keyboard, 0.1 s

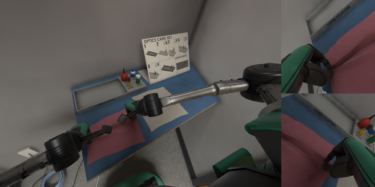R -27 459 274, -4 100 -6, -55 3 83, 0, tips 16 43 123, 16 56 125, 7 45 63, -10 43 56, -22 42 51. L -199 465 171, 2 100 -1, 47 -2 -88, 0, tips 16 -40 123, 17 -56 124, 7 -44 64, -10 -41 57, -21 -40 52. Base. Head -23 40. Camera 494, 3 71 70, 100 -4 0

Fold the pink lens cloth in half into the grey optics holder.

R> d1 r3 L> a1 r5 w2 index 0 1 0
